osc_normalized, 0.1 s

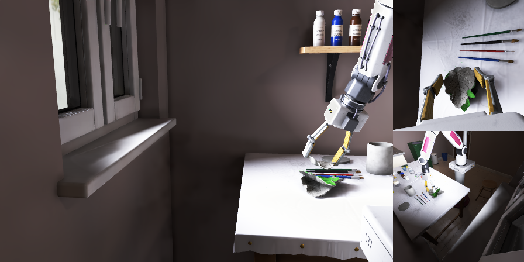R 131 -614 86, 36 -27 -89, -92 -27 -29, 89. Camera 330 545 385, 16 -97 -19, -99 -16 -2

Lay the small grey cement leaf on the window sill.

[-0.001, 0.000, 0.005, 0.000, 0.000, 0.000, -0.06]
